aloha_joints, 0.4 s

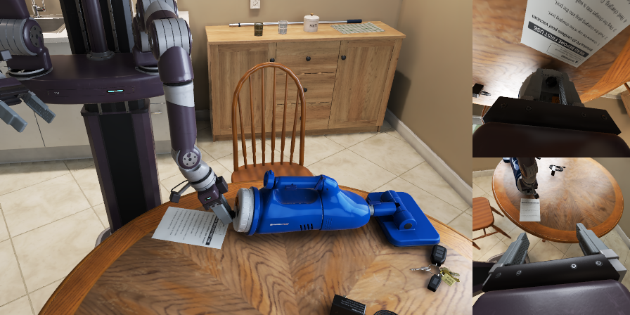R joints 13 4 31 133 96 51 -4, 368 -83 349, 39 70 -60, 92 -28 27, 94. L joints 13 59 27 84 93 -25 -20, 433 367 62, 2 43 -90, -100 4 -1, 35. Torso joints 807. Camera 1233 298 769, -83 10 -54, 12 99 0
[0.219, 1.038, 0.471, 1.473, 1.631, -0.430, -0.351, 0.37, 0.226, 0.071, 0.534, 2.313, 1.683, 0.885, -0.071, 1.00, 0.807]

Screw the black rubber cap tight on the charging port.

[0.131, 1.004, 0.596, 1.386, 1.628, -0.551, 0.083, 0.43, 0.225, 0.072, 0.533, 2.312, 1.682, 0.885, -0.070, 1.00, 0.807]
